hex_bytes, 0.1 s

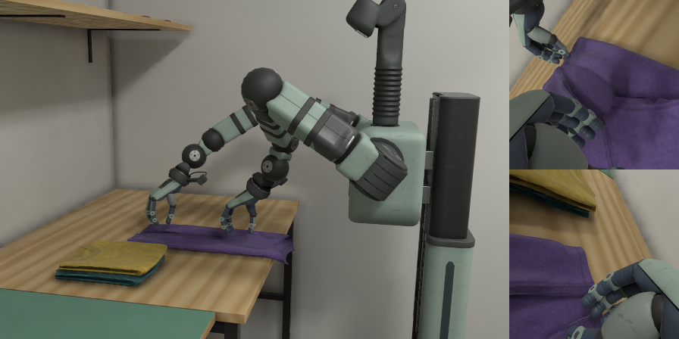R -250 450 1469, 0 100 -4, -92 -2 -40, 20, tips 12 23 104, 17 56 105, 3 56 105, -11 54 102. L -30 444 1388, 1 100 2, 95 0 -32, 41, tips 13 -12 105, 17 -66 105, 3 -66 105, -11 -66 102. Base. Camera 497, 0 20 98, 100 -2 0

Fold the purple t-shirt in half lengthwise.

7AD8067EE7FF81D86DB308007F080080080080080081E8008008188007B07797CE8018138157BB800800800800800800800800800800800800800800800
